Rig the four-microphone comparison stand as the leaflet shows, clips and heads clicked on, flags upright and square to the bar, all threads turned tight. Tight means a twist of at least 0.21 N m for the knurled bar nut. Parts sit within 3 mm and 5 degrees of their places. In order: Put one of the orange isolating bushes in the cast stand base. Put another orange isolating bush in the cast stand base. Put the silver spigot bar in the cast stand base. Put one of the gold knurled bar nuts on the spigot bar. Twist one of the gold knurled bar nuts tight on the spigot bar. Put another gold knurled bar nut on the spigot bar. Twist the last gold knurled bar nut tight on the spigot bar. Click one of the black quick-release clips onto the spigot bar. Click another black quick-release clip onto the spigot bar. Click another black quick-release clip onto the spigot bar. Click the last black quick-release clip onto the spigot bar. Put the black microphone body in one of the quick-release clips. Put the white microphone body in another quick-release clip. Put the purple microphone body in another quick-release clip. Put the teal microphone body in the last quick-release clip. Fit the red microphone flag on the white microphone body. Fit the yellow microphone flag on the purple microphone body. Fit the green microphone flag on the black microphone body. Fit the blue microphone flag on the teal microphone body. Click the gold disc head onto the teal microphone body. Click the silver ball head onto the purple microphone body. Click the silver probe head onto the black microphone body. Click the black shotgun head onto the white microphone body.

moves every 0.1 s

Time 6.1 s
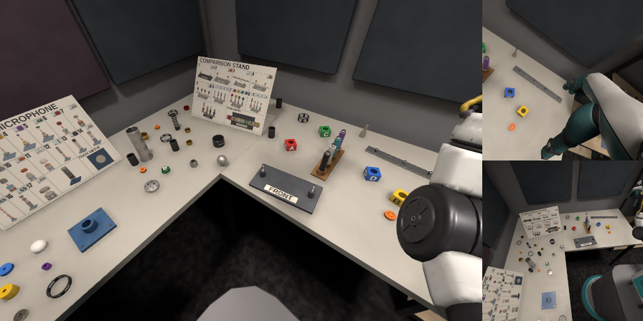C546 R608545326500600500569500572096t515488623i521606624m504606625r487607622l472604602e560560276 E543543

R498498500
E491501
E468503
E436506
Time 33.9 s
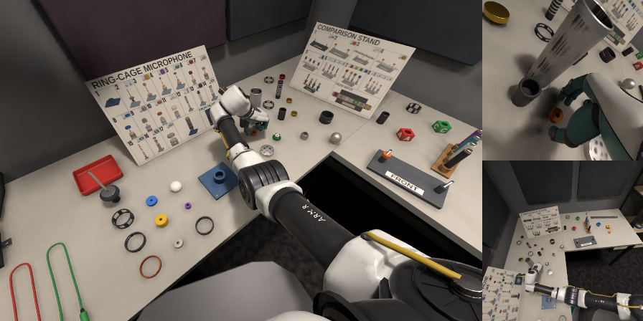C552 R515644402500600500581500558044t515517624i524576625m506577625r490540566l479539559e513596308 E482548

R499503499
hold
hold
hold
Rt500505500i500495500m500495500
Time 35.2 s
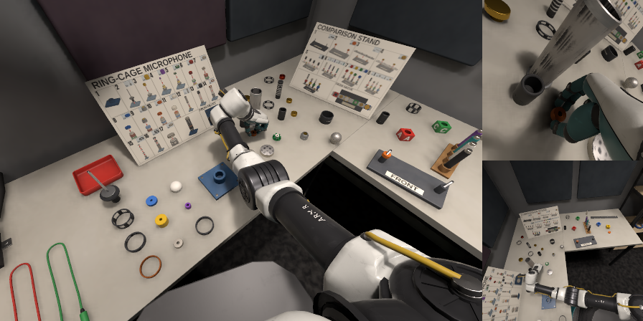C552 R515645402500600500581500558022t515527625i524563626m506564625r490540566l479539559e513596308 E482548

Rt500505500i500495500m500495500
Rt500503499i500498499m500499499
Rt501510497i499496498m500497498r500500498l500501499
Rt501517495i499494498m500494497r500500497l500500497
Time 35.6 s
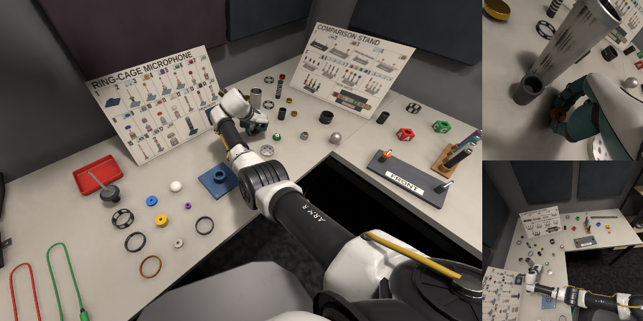C552 R515646402500600500581500558019t515529624i524562625m506563625r490540565l479539559e513596308 E482548

Rt501518495i499492498m500493497
R500497499i499491497m500492497r500500497l501500497
R500494499m500491497r500500497
R500488499t502516495i498491497l501501498
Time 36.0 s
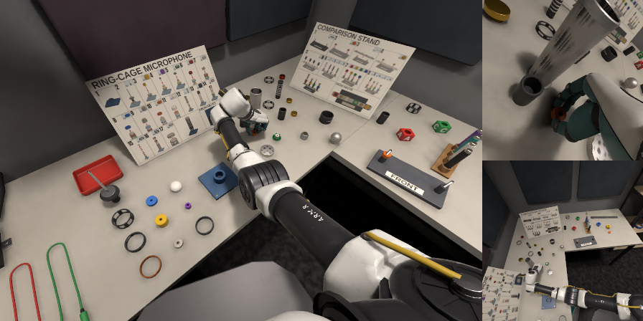C552 R515645402500600500581500558018t515530624i524561625m506563625r490540561l479539555e513596308 E482548

R500481498r500500497l500500498
R503476495500496500500
R509473488500490500500r500501497l500500498
R517476482500485500500
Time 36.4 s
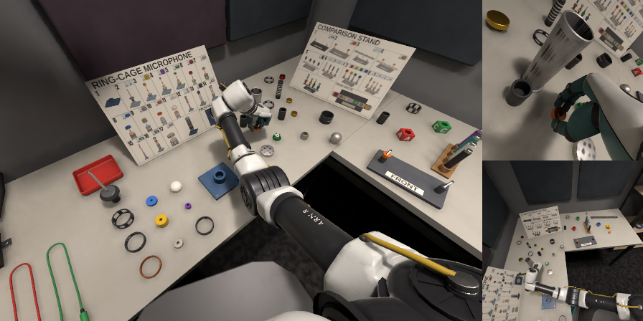C552 R517636400500600500576500565018t515530624i524562625m506563625r491541558l479539553e514599306 E482548

R522479477500481500500
R524482476500479500500r499501498l500501499
R523483475500479500500
R523483476500479500500
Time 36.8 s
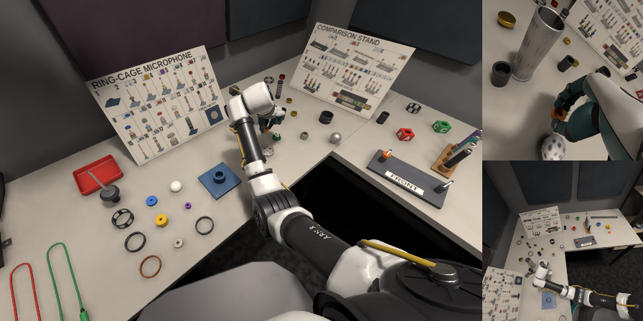C552 R526630391500600501557500583018t515530624i524562625m506563625r490542556l479541552e521612298 E482548

R523484475500479500500
R524484476500479500500t503517495r500502499l500501499
R524484475500479500500
R524483476500479500500
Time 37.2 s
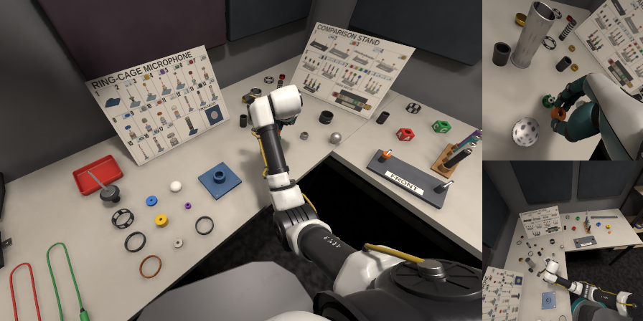C552 R535625382499600501531499595018t516530624i524562625m506563625r490543556l478542551e534619292 E482548

R524483475500479500500
R523484476499479500500
R523484475499479500500
R522484477500480500500
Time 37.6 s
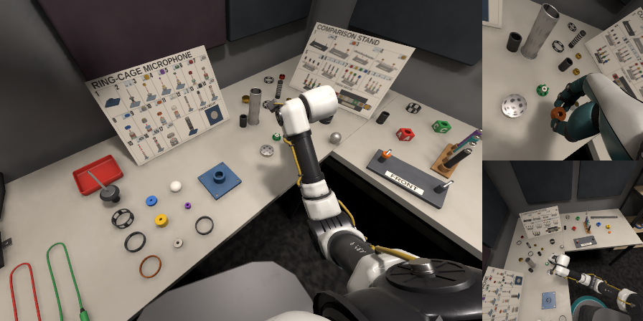C552 R544619373500600500504500600018t516530624i524562625m506563625r490543555l478542551e555620288 E482548

R520485479500483500500
R513489484500487501500
R506494491
hold
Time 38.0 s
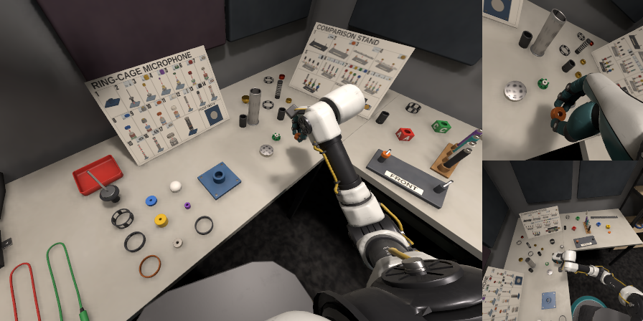C552 R549616368499600501489499599018t516530624i524562625m506563625r490543555l478542551e576615284 E482548

hold
R499498500
hold
B499499500
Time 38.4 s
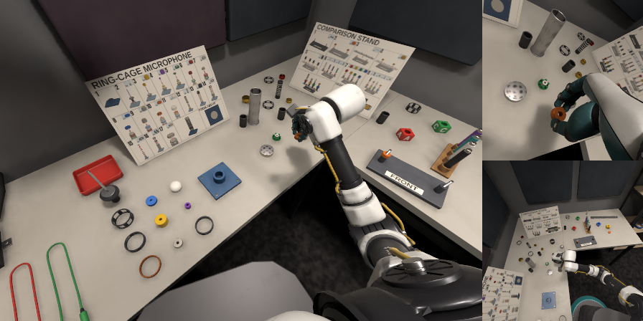C552 R549616368499600500489500599018t516530624i524562625m506563625r490543555l478542551e577615284 E482548

B498497500
Rt501517495 B496493500
B493490500
B490486500
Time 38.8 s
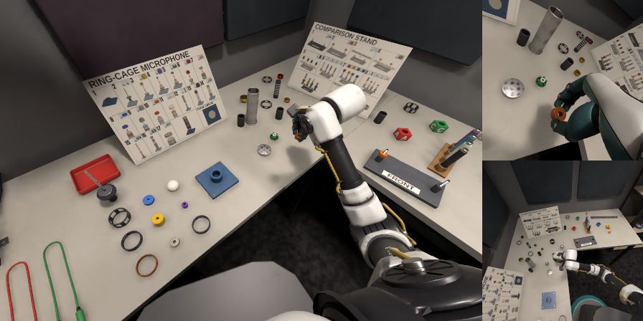C552 R549616368499600500489500599018t516530624i524562625m506563625r490543555l478542551e577614284 E482548

B488482500
B486479500
B484476500
B481473500
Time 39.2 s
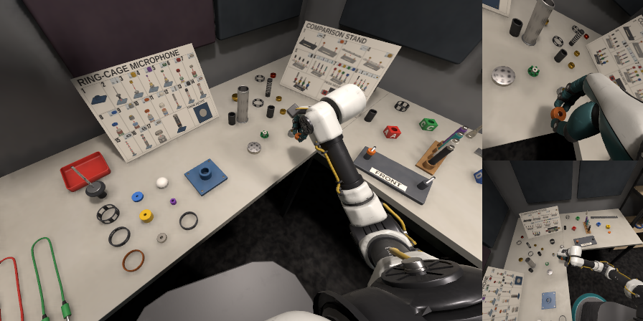C552 R549616368499600500489500599018t516530624i524562625m506563625r490543555l478542551e576614284 E482548

B480470500
B478467500
B477465499
B475463499
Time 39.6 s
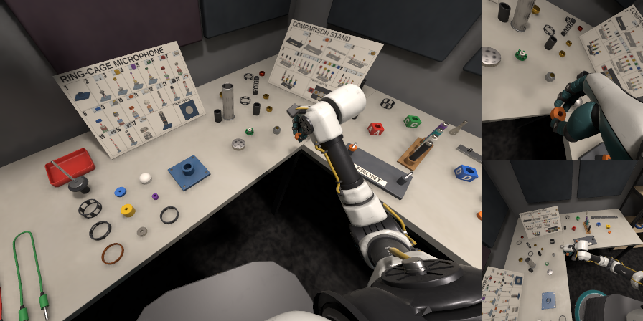C552 R549616368499600500489500599018t516530624i524562625m506563625r490543555l478542551e575614284 E482548

B474461500
B472460500
B472459500
B472458500
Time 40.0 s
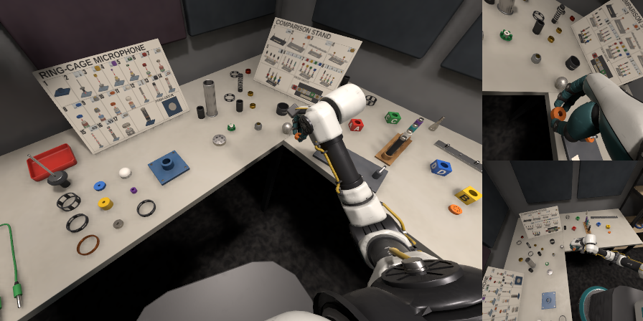C552 R549616368499600500489499599018t516530624i524562625m506563625r490543555l478542551e575614285 E482548

B472457500
B471457500
B471458499
B471458499
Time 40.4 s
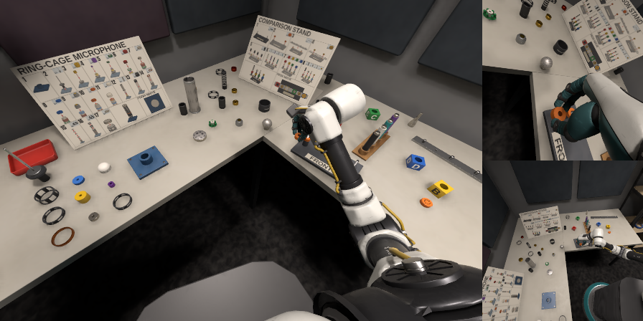C552 R549616368499600500489500599018t516530624i524562625m506563625r490543555l478542551e574614285 E482548

B471458500
B472459500
B474461500
B475462500
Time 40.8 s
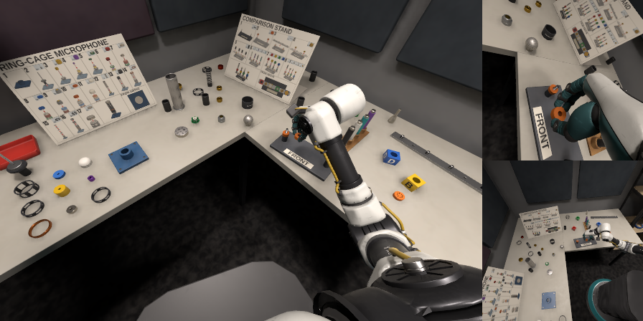C552 R549616368499600500489499599018t516530624i524562625m506563625r490543555l478542551e574615285 E482548

B476464500
B477467500
B480470500
B482472500
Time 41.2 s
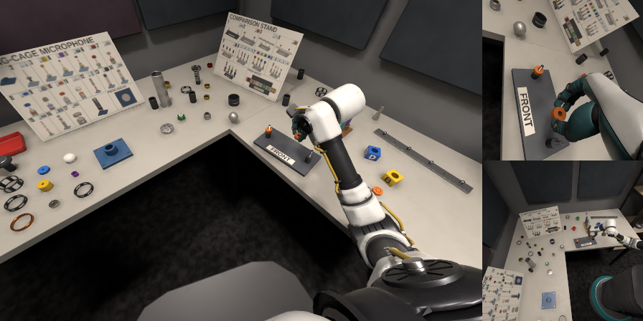C552 R549616368499600501489499599018t516530624i524562625m506563625r490543555l478542551e574615285 E482548

B483474499
B485478500
B487482500
R498498499500500499500 B490485500
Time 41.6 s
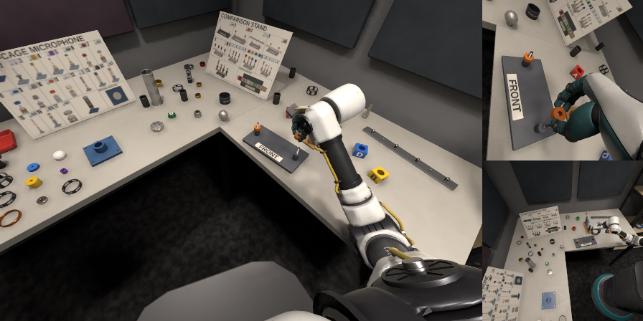C552 R548616368499600500489499599018t516530624i524562625m506563625r490543555l478542551e575615285 E482548

B493489500
B495493500
B497496500
hold
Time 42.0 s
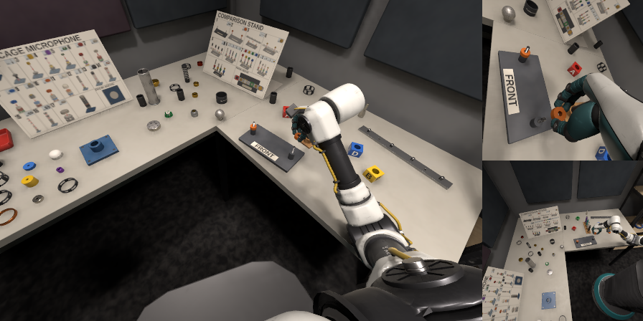C552 R549616368500600500489500599018t516530624i524562625m506563625r490543555l478542551e575615284 E482548

hold
R499500500
R499507499
R500515498
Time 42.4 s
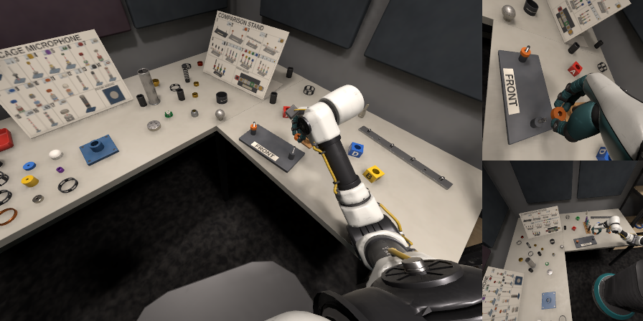C552 R549618368500600500489500599018t516530624i524562625m506563625r490543555l478542551e576615284 E482548

R500518498
R500516498t500517495
R499509499
hold
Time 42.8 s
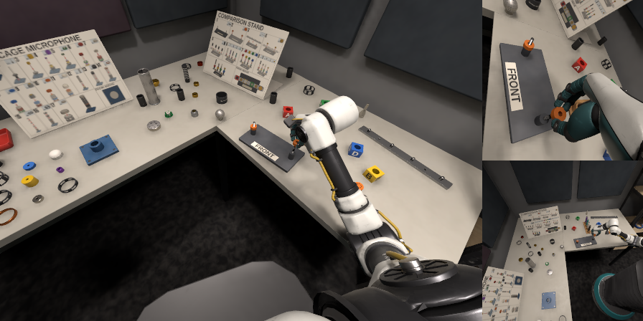C552 R549623368500600500489500599018t515530624i524562625m506563625r490543555l478542551e576617280 E482548

hold
R499498499500501500500
hold
hold
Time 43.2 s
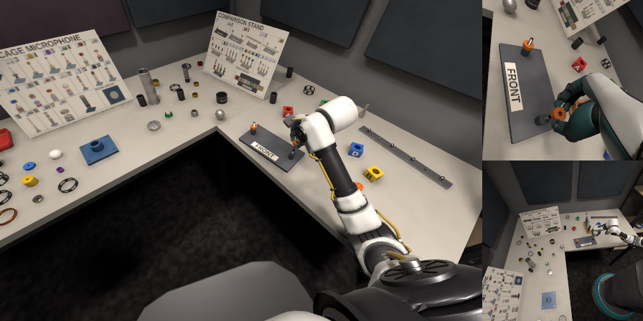C552 R549624368500600500490500599018t515530624i524562625m506563625r490543555l478542551e575618280 E482548

R497500497501500499500
R495501496502500498500
hold
hold
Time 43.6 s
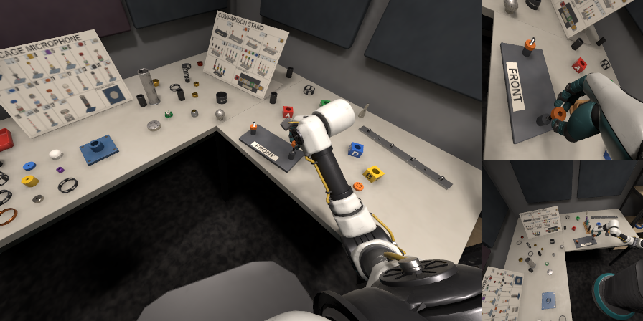C552 R548624368501600502490498599018t515530624i524562625m506563625r490543555l478542551e573619279 E482548

hold
Rt503517495
hold
hold
R500499499
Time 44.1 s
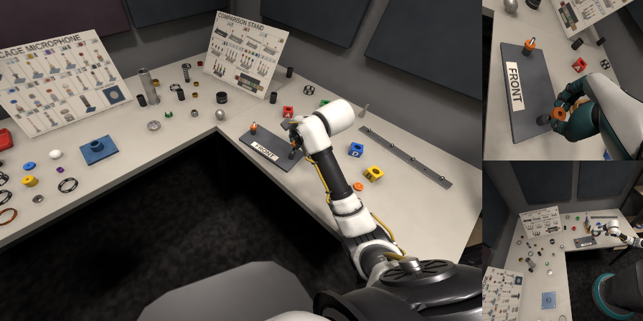C552 R548624367501600502490498599018t516530624i524562625m506563625r490543555l478542551e573619279 E482548

hold
hold
hold
R498499499
hold
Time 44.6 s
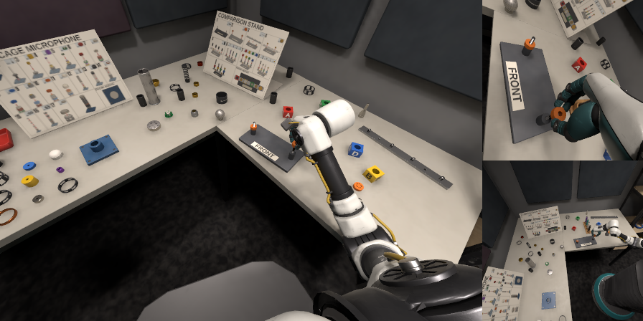C552 R548625368501600502490498599018t516530624i524562625m506563625r490543555l478542551e573619279 E482548

R498501500
R499502500
R500504499
R500505498
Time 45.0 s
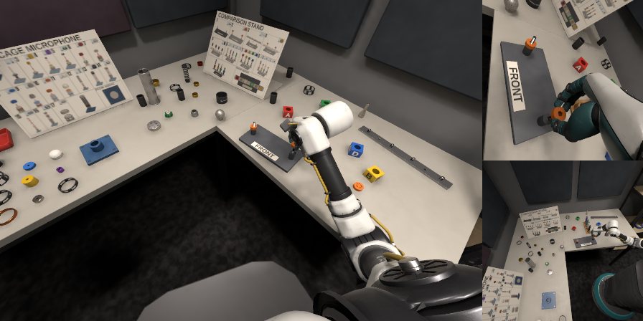C552 R548626368501600502490498599018t516530624i524562625m506563625r490543555l478542551e572620278 E482548

R500508499
R499511499
R499513499
R499512499
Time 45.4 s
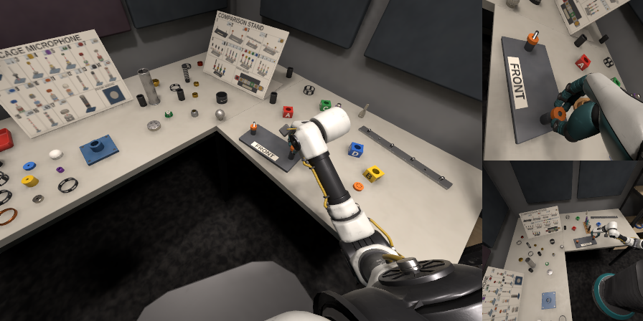C552 R548630368501600502490499599018t516530624i524562625m506563625r490543555l478542551e572621276 E482548

R499509499
R499506499
R499503499
R499502499
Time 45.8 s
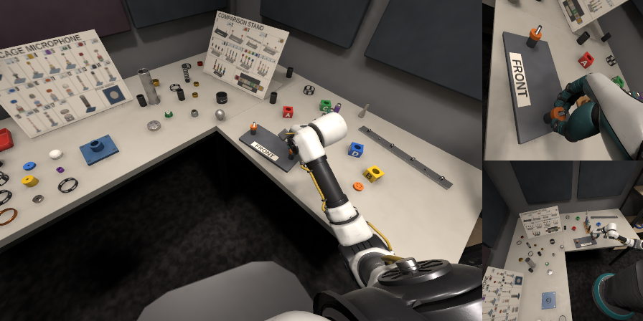C552 R548634368501600502490498599018t516530624i524562625m506563625r490543555l478542551e571622275 E482548

R499501499
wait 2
Rt501509498i499496499m500496498
Rt500499500i500499500m500499500
Rt500498500i500502500m500502500
Rt500496500i500504500m500504500
